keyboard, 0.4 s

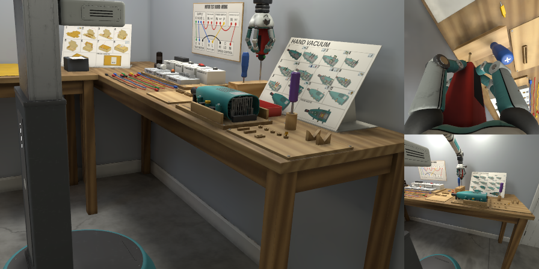R 249 124 1792, 2 100 1, -65 1 76, 36, tips 0 -30 145, 19 -1 143, 14 20 145, -16 19 145, -31 -10 146. Base. Camera 1179, 1 27 96, 100 -4 0

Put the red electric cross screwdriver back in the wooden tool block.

> f21 x15 thumb -1 -1 1 middle 0 1 1 ring 0 0 -1 little 0 0 -1
